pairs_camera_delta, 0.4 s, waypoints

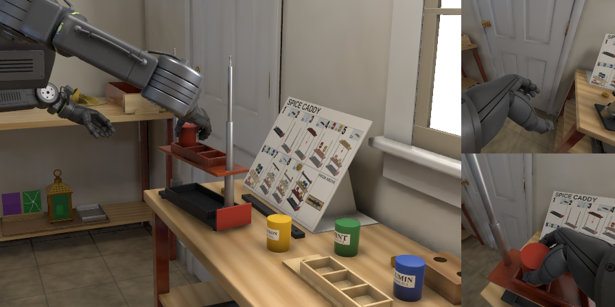R -112 -57 1564, -32 64 70, 85 -14 51, 47, tips 13 8 105, 18 67 106, 3 68 105, -10 64 102, -23 63 92. L -385 -63 1770, 63 77 -13, -45 21 -87, 59, tips 12 -5 105, 18 -77 106, 3 -77 105, -10 -77 102, -22 -75 92. Base. Camera 526, 1 -97 -24

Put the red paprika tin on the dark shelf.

R: position x=+0 y=+0 z=+0 grip=+11 thumb thumb_x=-1 thumb_y=-7 thumb_z=+0 index index_x=+0 index_y=+7 index_z=+0 middle middle_x=+0 middle_y=+7 middle_z=+0 ring ring_x=+0 ring_y=+8 ring_z=+0 little little_x=+0 little_y=+8 little_z=+0 | L: position x=+0 y=+0 z=+0 rotation rx=+0.0 ry=+0.0 rz=-0.1 little little_x=-1 little_y=-3 little_z=-1 | base forward=+0 left=+0 turn_left=+0.0
